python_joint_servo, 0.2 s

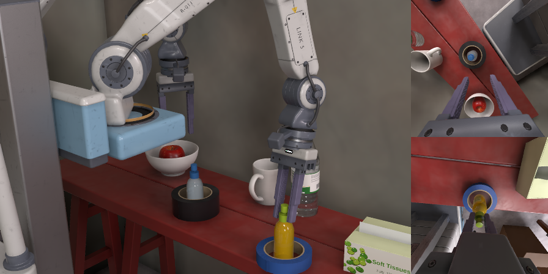R joints 48 43 125 -27 24 -23, 451 -444 604, -25 0 -97, 0 -100 0, 21. L joints -52 28 123 0 30 110, 500 -100 696, 0 0 -100, -84 54 0, 50. Torso joints 501. Camera -406 -1052 1134, 68 65 -33, 68 -73 -4
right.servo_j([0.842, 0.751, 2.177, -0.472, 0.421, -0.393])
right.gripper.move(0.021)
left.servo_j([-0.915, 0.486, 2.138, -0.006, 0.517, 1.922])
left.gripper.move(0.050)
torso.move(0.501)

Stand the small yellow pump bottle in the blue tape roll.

right.servo_j([0.843, 0.759, 2.176, -0.479, 0.414, -0.385])
right.gripper.move(0.015)
